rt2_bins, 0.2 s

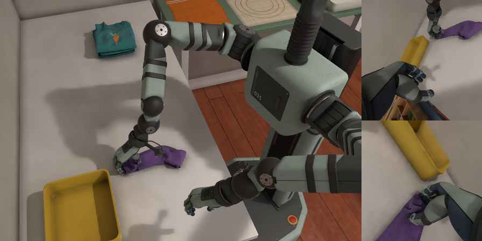R 564 -148 13, -4 1 -100, 99 -13 -4, 44, tips 12 10 104, 18 67 105, 4 67 105, -11 66 103. L 473 154 137, 1 0 -100, -77 64 -1, 31, tips 12 -18 104, 18 -61 105, 3 -61 106, -11 -61 102. Base. Camera 739 476 1001, -34 -55 -76, -85 53 0

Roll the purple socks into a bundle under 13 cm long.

0 126 128 127 128 128 128 145 128 128 128 128 128 128 128 127 128 128 126 128 128 128 128 128 128 128 156 128 128 128 128 128 128 128 128 128 128 128 128 128 128 128
